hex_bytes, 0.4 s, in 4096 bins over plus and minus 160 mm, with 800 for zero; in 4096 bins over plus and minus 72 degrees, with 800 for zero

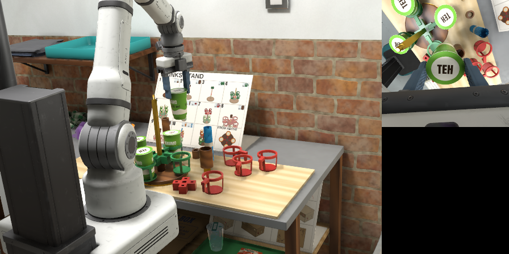R -76 421 1593, 1 100 1, 80 -2 60, 63. Camera 714, -3 32 95, 100 8 0

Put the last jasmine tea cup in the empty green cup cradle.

69A677BBF8087FB823733
